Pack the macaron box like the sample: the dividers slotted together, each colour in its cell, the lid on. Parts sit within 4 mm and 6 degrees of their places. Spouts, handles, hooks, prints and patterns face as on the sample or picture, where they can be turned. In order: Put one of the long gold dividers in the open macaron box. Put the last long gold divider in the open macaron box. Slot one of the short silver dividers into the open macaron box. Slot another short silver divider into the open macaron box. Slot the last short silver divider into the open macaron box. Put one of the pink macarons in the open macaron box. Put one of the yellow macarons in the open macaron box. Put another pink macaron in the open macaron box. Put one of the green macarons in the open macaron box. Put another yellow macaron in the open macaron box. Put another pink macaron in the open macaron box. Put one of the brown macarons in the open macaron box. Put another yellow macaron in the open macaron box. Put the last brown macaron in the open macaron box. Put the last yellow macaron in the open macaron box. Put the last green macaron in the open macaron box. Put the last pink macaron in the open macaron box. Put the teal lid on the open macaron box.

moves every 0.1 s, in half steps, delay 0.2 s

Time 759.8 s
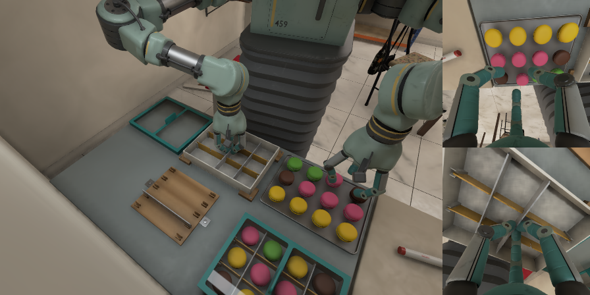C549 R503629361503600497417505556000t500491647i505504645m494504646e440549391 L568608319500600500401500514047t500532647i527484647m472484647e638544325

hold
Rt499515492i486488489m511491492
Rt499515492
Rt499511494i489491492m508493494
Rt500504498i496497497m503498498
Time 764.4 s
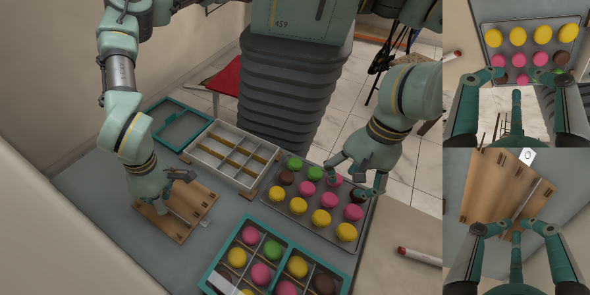C549 R459622315500600500443500418017t500483646i514508646m486508647e450540382 L568608319500600500401500515047t500532647i527484647m472484647e638544325

R501508502
R503520501
R503530501
R503532501
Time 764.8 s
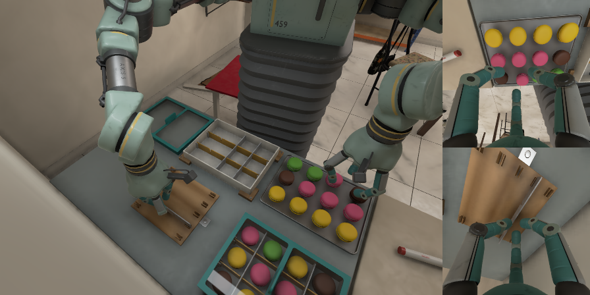C549 R459624315500600500443500418017t500483646i514508646m486508647e450541382 L568608319500600500401500514047t500532647i527484647m472484647e638544325

R501526502
R501518504
hold
Rt500504500i496498500m505497499
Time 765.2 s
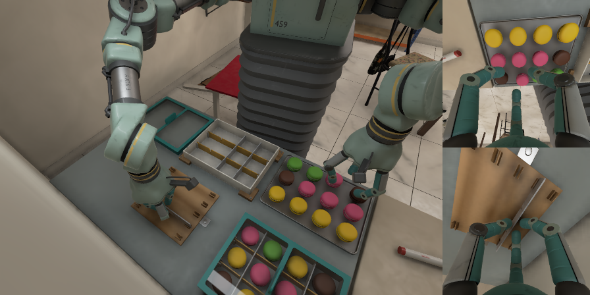C549 R459629314500600500443500418017t500483646i514508646m486508647e451544381 L568608319500600500401500514047t500532647i527484647m472484647e638544325

hold
Rt500504500i496498500m505497500
R502496506500502500500t500504500i496497500m504498500
Rt500504500i496497500m504498500
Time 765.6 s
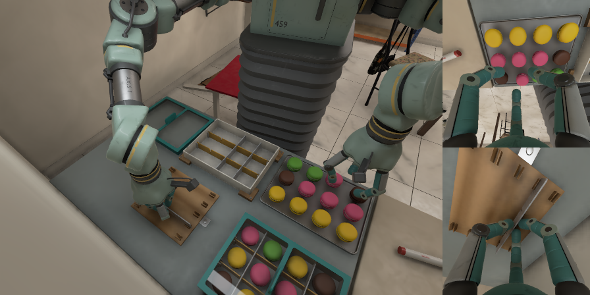C549 R459629314500600500443500418010t500486646i511506647m490506646e451544381 L568608319500600500401500515047t500532647i527484647m472484647e638544325

Rt500504500i495497500m505497500
R500494504t500501499i498499499m502499499
R500484504500498500500t500505497i493496495m507496495
R500470504t500510494i488493491m512492491
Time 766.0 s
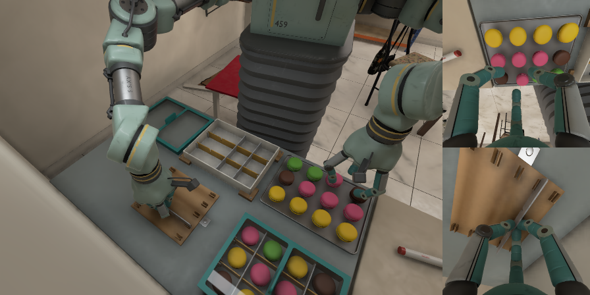C549 R459629315500600500442500418003t500489647i508505648m493505648e451544381 L568608319500600500401500514047t500532647i527484647m472484647e638544325

R501444504t500513493i485491489m515490489
R502426506500502500500m515491490
R507426512500506500500
R511442524500514500500
